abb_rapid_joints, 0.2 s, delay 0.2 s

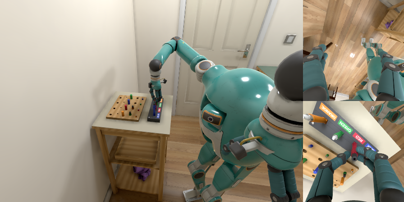R joints 80 105 -65 136 -80 77 123, 321 -334 959, 0 1 -100, -31 95 0, 12, tips 0 -15 146, 12 14 147, -12 14 146. L joints 27 127 15 106 -47 103 -60, 318 371 1203, 0 0 -100, 0 -100 0, 126, tips 0 75 145, 12 -74 147, -12 -74 147. Torso joints 457. Base. Camera 562 499 1525, -21 -81 -55, -97 26 -1
T_ROB_R: MoveAbsJ [80.0,105.4,-65.3,136.0,-79.6,77.4,122.5], vmax, fine, tool0;
T_ROB_R: g_MoveTo 12.5;
T_ROB_R: Set_thumb [0.0,-15.3,145.7];
T_ROB_R: Set_index [11.5,14.2,147.1];
T_ROB_R: Set_middle [-11.5,14.3,146.4];
T_ROB_L: MoveAbsJ [27.5,126.6,15.0,106.0,-46.7,102.9,-59.7], vmax, fine, tool0;
T_ROB_L: g_MoveTo 126.1;
T_ROB_L: Set_thumb [0.0,75.1,145.4];
T_ROB_L: Set_index [11.5,-74.0,146.6];
T_ROB_L: Set_middle [-11.5,-74.0,146.6];
Set_torso [457.0];
Set_base [0.0,0.0,0.0];

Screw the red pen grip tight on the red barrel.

T_ROB_R: MoveAbsJ [77.6,104.4,-62.4,135.5,-79.4,78.1,68.2], vmax, fine, tool0;
T_ROB_R: g_MoveTo 15.5;
T_ROB_R: Set_thumb [0.0,-16.7,145.7];
T_ROB_R: Set_index [11.5,15.9,147.0];
T_ROB_R: Set_middle [-11.5,16.2,146.4];
Set_base [-0.1,-0.1,0.0];
